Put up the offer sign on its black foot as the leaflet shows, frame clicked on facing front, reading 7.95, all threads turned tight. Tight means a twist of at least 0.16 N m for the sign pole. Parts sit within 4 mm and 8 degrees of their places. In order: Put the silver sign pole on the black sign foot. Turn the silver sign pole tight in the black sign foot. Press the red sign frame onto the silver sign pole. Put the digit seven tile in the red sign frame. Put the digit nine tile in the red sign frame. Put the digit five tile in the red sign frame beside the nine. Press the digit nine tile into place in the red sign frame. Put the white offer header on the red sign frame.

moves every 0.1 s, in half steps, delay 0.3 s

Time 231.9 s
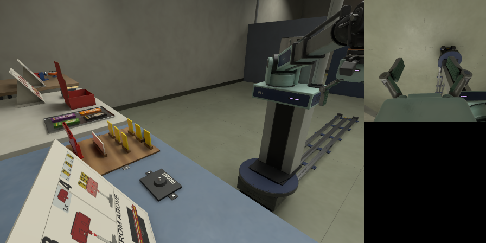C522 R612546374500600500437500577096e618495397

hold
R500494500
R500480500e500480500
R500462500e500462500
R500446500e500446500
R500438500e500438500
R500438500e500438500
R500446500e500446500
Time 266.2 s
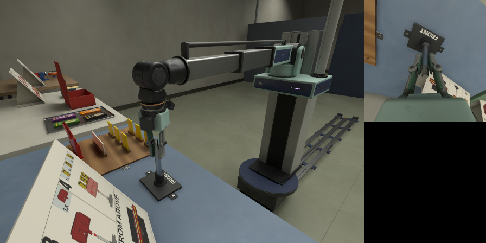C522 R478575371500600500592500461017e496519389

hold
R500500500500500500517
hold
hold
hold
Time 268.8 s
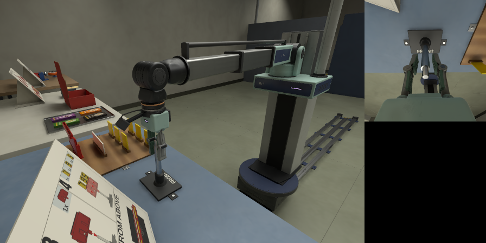C522 R479575371500600500426500568034e496519389

R500500500500342500500
R500500500500342500500
R500500500500342500500
R500500500500342500500
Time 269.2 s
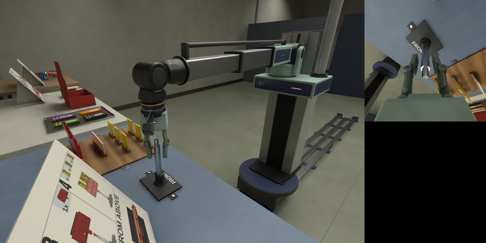C522 R479575371500600500401500485034e496519389

R500500500500342500500
R500500500500340500500
R500500500500340500500
R500500500500368500500
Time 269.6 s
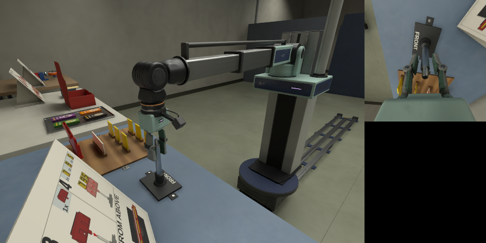C522 R478575371500600500449500414034e496519389

R500500500500416500500
hold
hold
hold
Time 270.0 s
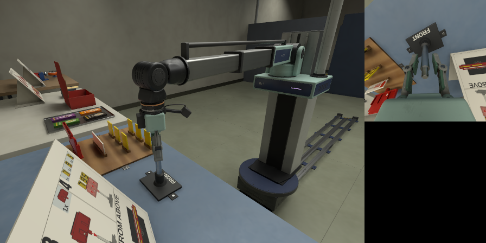C522 R478575371500600500533500406034e496519389

hold
R500500500500500500466
hold
hold
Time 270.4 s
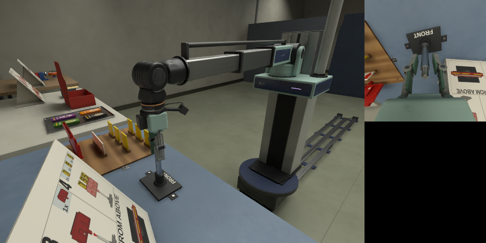C522 R478575371500600500549500413034e496519389

hold
R500500500500508500500
R500500500500544500500
R500500500500588500500
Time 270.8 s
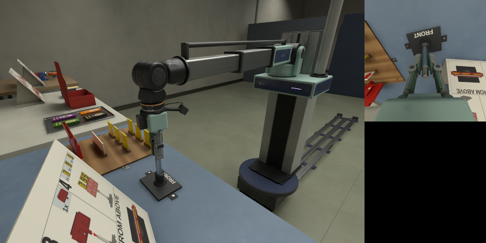C522 R478575371500600500549500413017e496519389

R500500500500622500500
R500500500500638500500
R500500500500642500500
R500500500500644500500
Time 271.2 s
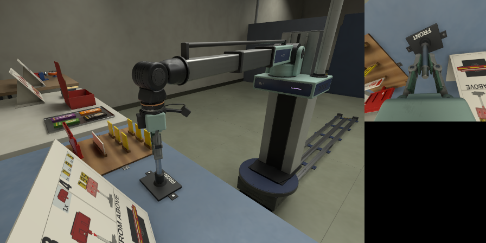C522 R478575371500600500522500403017e496519389

R500500500500644500500
R500500500500644500500
R500500500500644500500
R500500500500644500500
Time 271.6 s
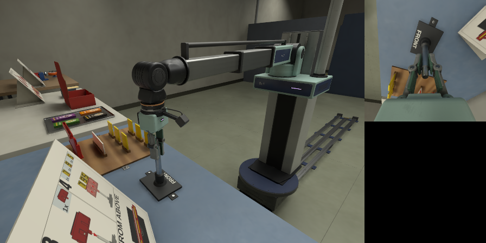C522 R478575371500600500455500411017e496519389

R500500500500644500500
R500500500500644500500
R500500500500644500500
R500500500500644500500
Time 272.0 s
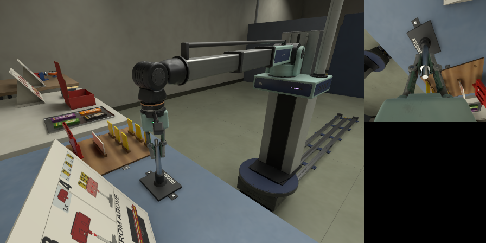C522 R478576371500600500402500481017e496519389

R500500500500644500500
R498500499500644500500
R498500499500644500500
R498500499500644500500
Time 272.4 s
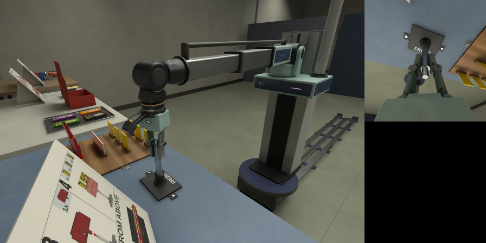C522 R478576371500600500419500558017e496519389

R500500500500644500500
R500500500500642500500
R500500500500640500500
R500500500500638500500
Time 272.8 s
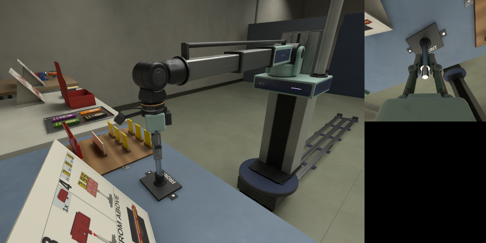C522 R478576371500600500486500599017e496519389

R500500500500634500500
R498500499500630500500
R500500500500624500500
R500500500500618500500
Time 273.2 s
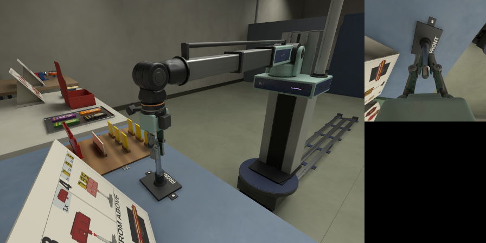C522 R478576371500600500560500580017e496519389

R500500500500612500500
R500500500500606500500
R500500500500598500500
R500500500500592500500
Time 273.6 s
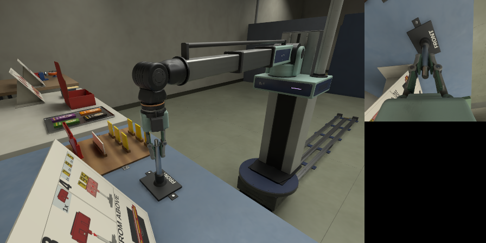C522 R478576371500600500597500523017e496519389

R500500500500582500500
R500500500500570500500
R500500500500548500500
hold
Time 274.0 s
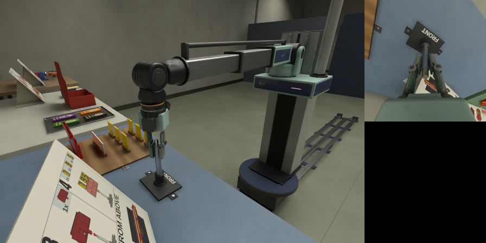C522 R478576371500600500597500476017e496519389

hold
hold
hold
R500500500500500500523
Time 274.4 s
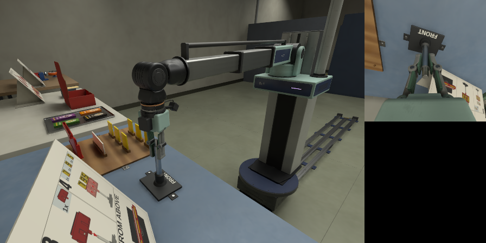C522 R478576371500600500584500446017e496519389

hold
hold
hold
R500496500
R500470500500488500500
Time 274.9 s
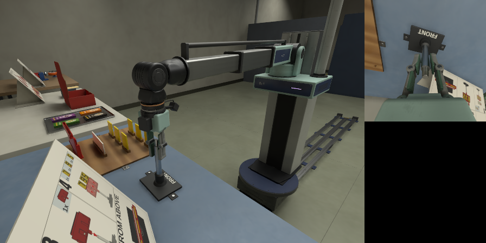C522 R478576371500600500584500446032e496519389

R498442499500474500500
R494412505500456500500
R486402511500442500500
R467418526502424499500
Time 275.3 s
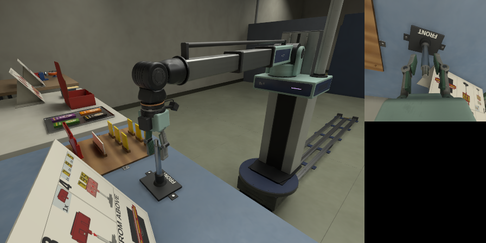C522 R478575371500600500585500447040e496518389

R449444539504410499500
R430472552508400500500
R422490558508396500500
R417496563508394502500
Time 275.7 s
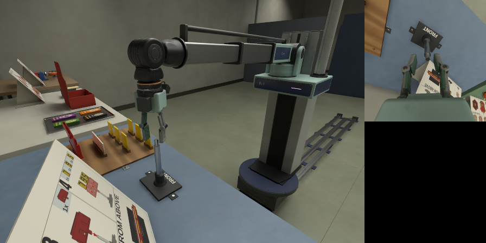C522 R477560373500600500597500474040e494505390

R414500564508394502503
R412502566510394507500
R409504569512394510509
R404508572514394517500
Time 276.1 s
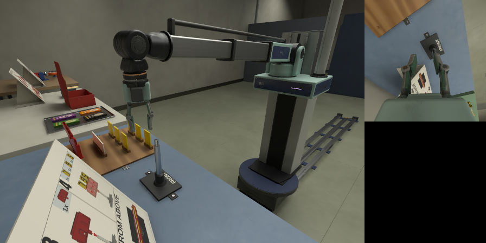C522 R465557382499600504595500530040e484502396

R396512576514396523511
R391518578515400534500
R386524581513402541517
R381530586510408551500
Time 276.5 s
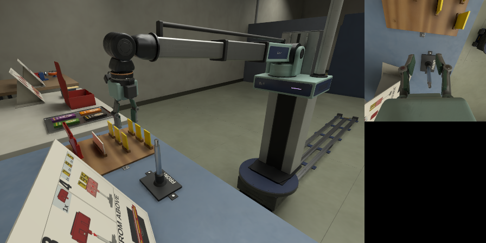C522 R450557393490599507562501579049e475503405

R376534586503412559520
R373538583494416561500
R371546577489418559509
R370560558486424548500
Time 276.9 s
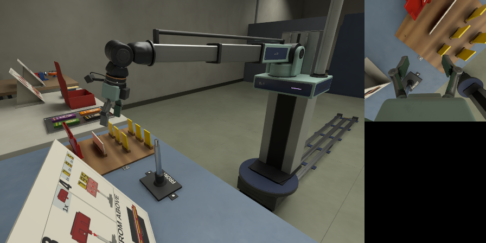C522 R432561406467594502510501599076e471509419

R372574537487432536500
R379584514490444520500
R392586497493456510500
R417576486497472503500
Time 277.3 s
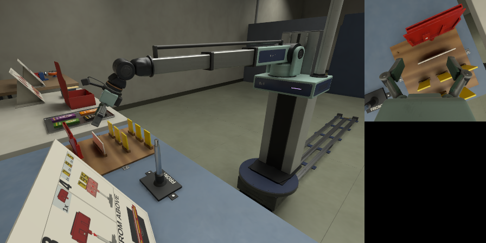C522 R411568419444580477463501593095e465523444

R444562479
R470538483
hold
hold
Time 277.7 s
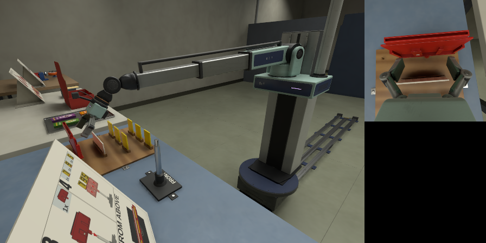C522 R393582420446574459439500580095e446538454

hold
hold
R501500498
R501500498499500502460
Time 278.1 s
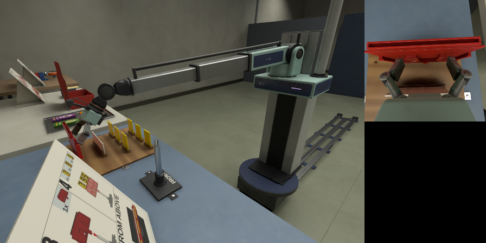C522 R389587418447573458438500578095e442542452

R501498498499500502460
R500500500500500500460
R500500500500500500460
R500500500500500500490
R500500500500500500490
R500496500500500500490
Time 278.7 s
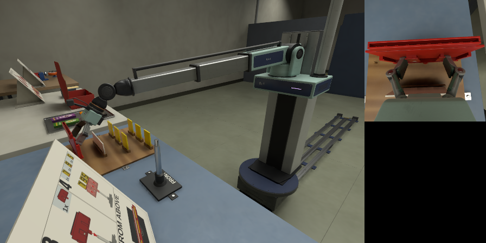C522 R389587418446573458438500578082e442543452

R500474500
R502448499
R514416494
R529394488
R551378475
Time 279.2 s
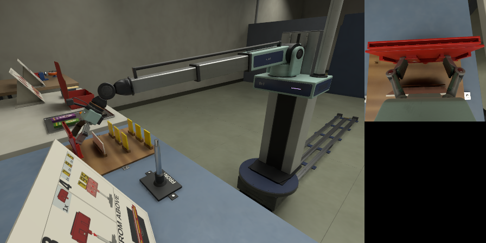C522 R389585418447573458438500578082e442542452

R570370467
R585368460
R595372455
R607386448
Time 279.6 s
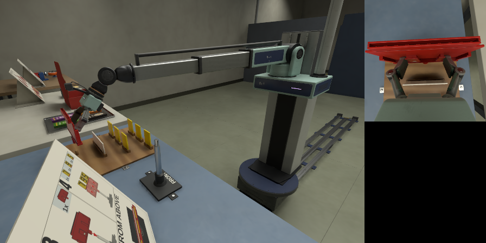C522 R394568415447573458438500578082e446528451

R617402443
R631428437
R641450433500498500500
R646474429
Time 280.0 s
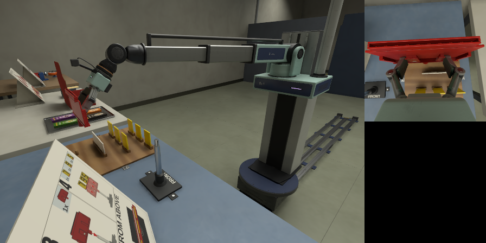C522 R410548408447573458438500578082e460509445

R649486427
R649494427
R651496428
R651496428
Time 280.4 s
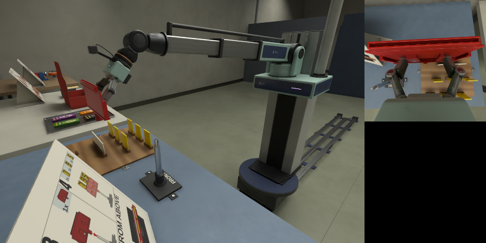C522 R432540396447573458437500578082e481501436

R648500431
R636510436
R619520443
R595530453
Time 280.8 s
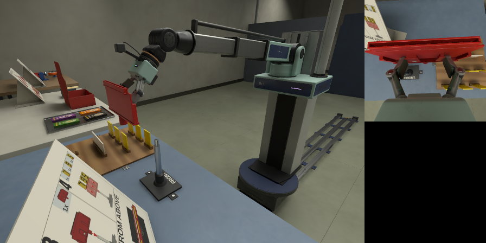C522 R457539384447573457437500578082e503500426

R573534463
R547526476
R524514490498498499500
hold
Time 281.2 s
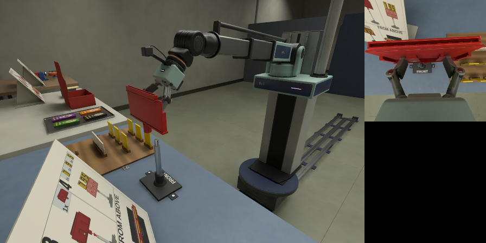C522 R476542375447573457437499578082e522502418

hold
hold
R500508500
R500516500
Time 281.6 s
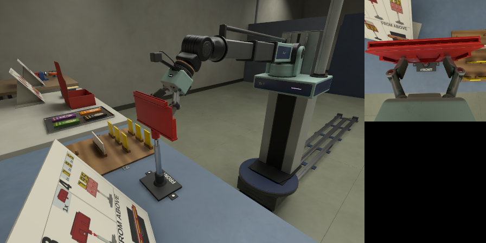C522 R480545373447573457437500577082e527505416

R500522500
R500520500
R500514500
hold
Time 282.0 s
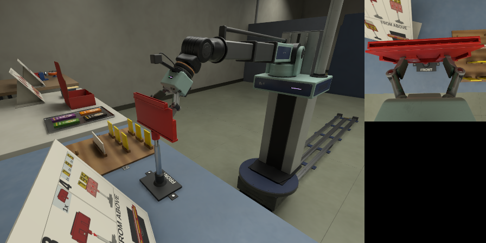C522 R480546373447573456437500577082e527506416

hold
hold
R500510500
R500520500
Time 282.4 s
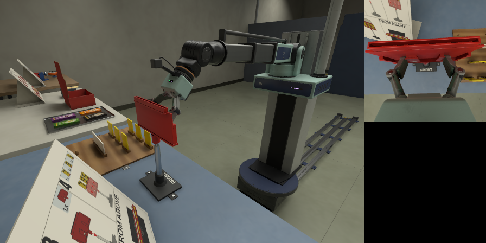C522 R480549373447573456437500577082e527509416

R500526500
R500526500
R500524500
R499528498
R499530498
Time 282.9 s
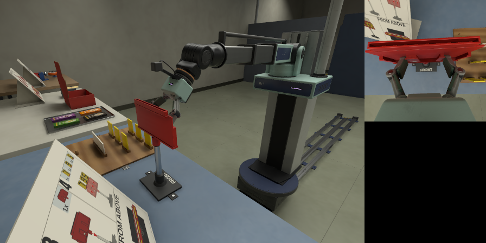C522 R480551373447573456437500577082e527511416

hold
hold
hold
hold
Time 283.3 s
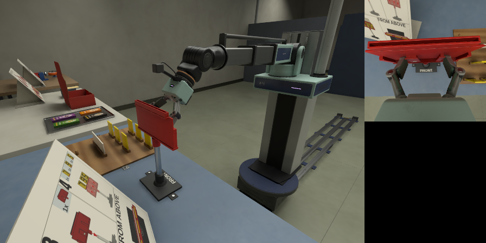C522 R480552373446571455436500577082e528513416

R498508499
R498494499
R498492499
R500492500
hold
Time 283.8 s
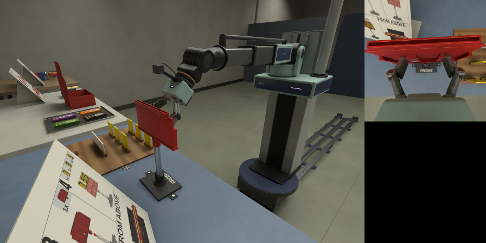C522 R480552373446571455436501577082e528513416

hold
R500492500501502502514
hold
hold
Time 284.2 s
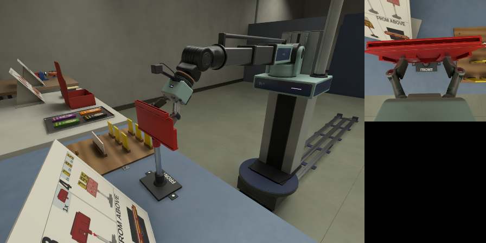C522 R480552373448573456436501577082e527512416

R500502500500500500500
R509494511
R528478531501500498500
R522472565504500493486
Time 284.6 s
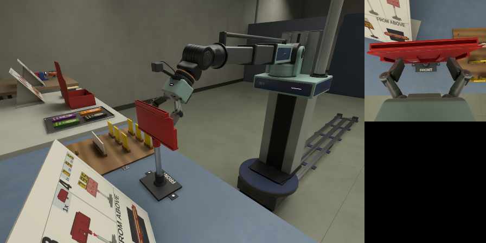C522 R480551373446573457437499578096e528511415

R495478601510500486500
R456494627517500478475
R429508640523500473500
R416516642525500472487
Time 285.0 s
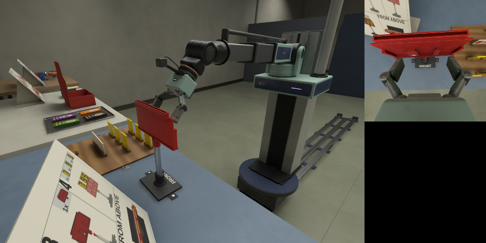C522 R483548379448574458437500578096e530508419

R412522643526500470500
R410530642526500470500
R410534642526500468500
R410536642526500468500
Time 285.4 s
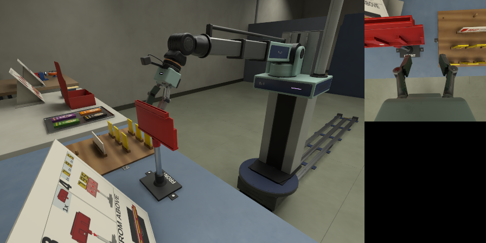C522 R473549401459585467437500578065e518503434

R410538642526500468500
R412538641526500468500
R412538641526500468500
R414546637526500470500
